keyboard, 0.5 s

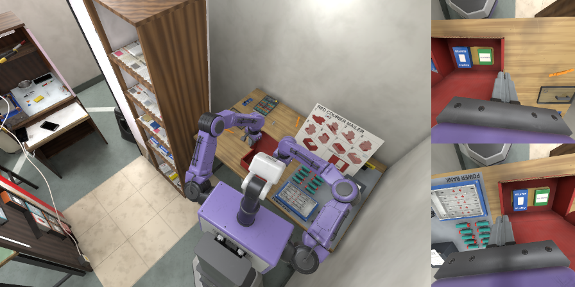R 355 1133 650, 3 100 2, -75 1 66, 2. L 213 1132 803, 2 100 1, -55 0 83, 2. Base. Camera 1442, 0 82 58, 100 0 0

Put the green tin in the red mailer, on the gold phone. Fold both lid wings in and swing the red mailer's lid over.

R> a21 f18 s8 i11 e9 l9 x2 L> a9 f18 s22 i8 q11 l12 x1
